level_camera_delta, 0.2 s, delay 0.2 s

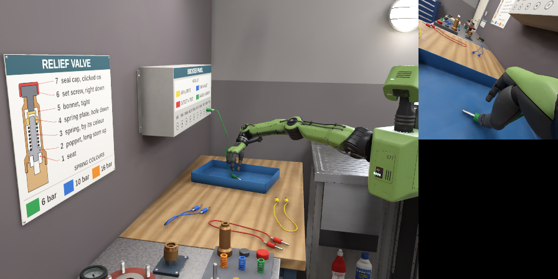R 136 542 1764, -8 96 -27, -64 -26 -73, 17, tips 15 25 124, 15 69 126, 6 44 74, -10 40 66. Base. Camera 599, 0 22 98, 100 -1 0

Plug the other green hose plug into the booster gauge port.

R490512502519509477500t500500500i500500500m500499500r500500500 B500500500
